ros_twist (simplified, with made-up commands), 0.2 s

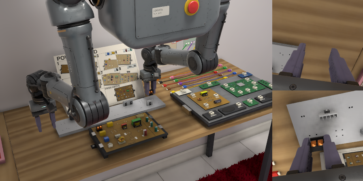R 449 -225 51, 0 0 -100, 0 100 0, 25. L 331 320 93, 0 0 -100, -1 100 0, 46. Base. Camera -787 451 840, 79 -38 -49, -45 -89 -2

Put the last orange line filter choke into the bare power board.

right_twist: {linear: {x: -0.104, y: 0.159, z: 0.067}, angular: {x: 0.00, y: 0.00, z: 0.00}}
right_gripper: {position: 0.000}
left_twist: {linear: {x: 0.000, y: 0.000, z: 0.000}, angular: {x: 0.00, y: 0.00, z: 0.00}}
left_gripper: {position: 0.046}
cmd_vel: {linear: {x: 0.000, y: 0.000}, angular: {z: 0.00}}
